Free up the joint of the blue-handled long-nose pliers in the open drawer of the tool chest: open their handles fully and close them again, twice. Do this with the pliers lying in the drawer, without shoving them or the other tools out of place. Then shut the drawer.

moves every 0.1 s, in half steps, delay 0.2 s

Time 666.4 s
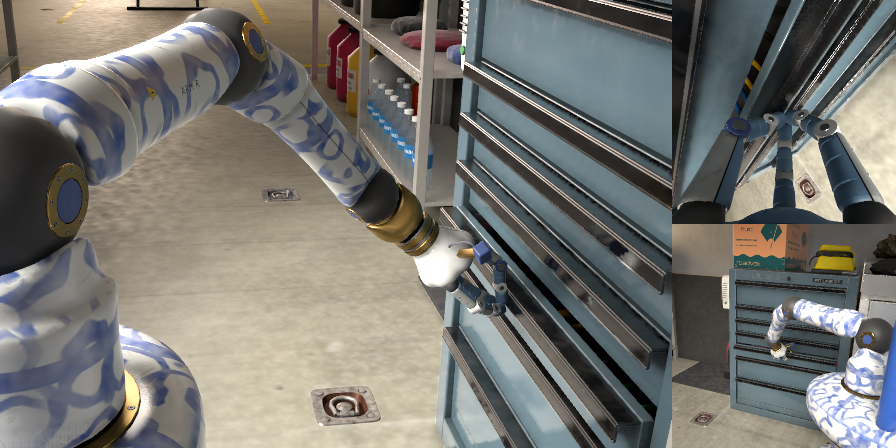C521 R565628512574566512435575489000t500494645i507505648m493505648e476535457

R523498503t500510494i481488487m520488487
R513500502t500503498i490493494m511493494
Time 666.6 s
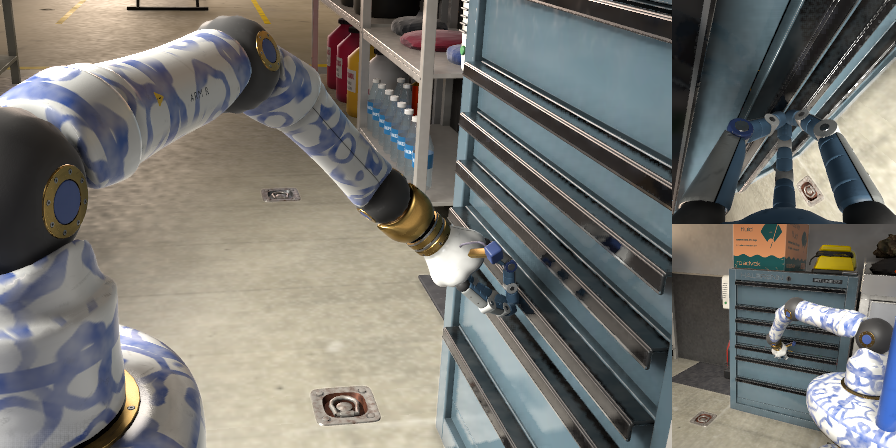C521 R568628513574566512435575489000t500494646i507505649m493505649e479537456

R507500500t500502499i490493494m510493494
Rt500511493i478486483m522486483
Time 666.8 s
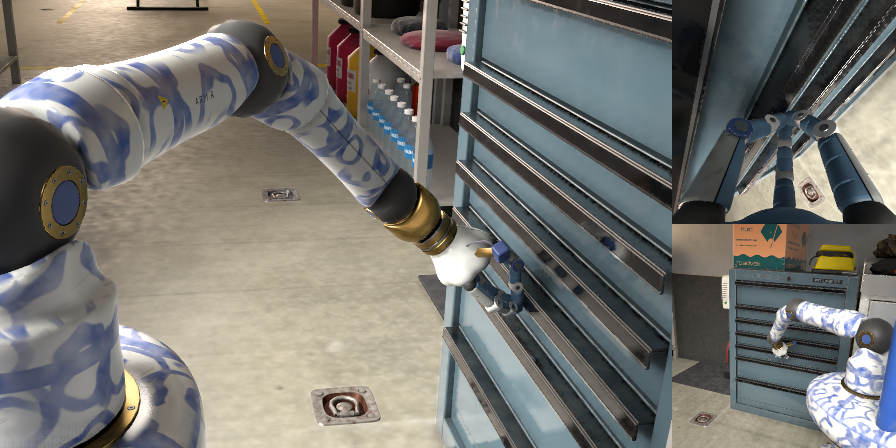C521 R570628513574566513435575489000t500496644i506505648m494505648e481538456

R505500501t500520485i468480469m532480469
R503500501t500520484i467480467m533480467
R493498500t500520485i467480468m533480468
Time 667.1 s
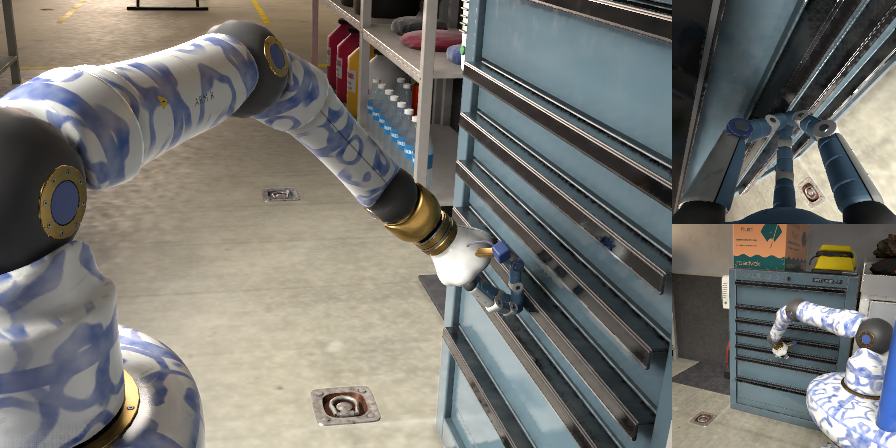C521 R570628513574566513435575489000t500496644i506505648m494505648e481538456

R479494496i468480469
R452488493t500510492i478486480m522486480
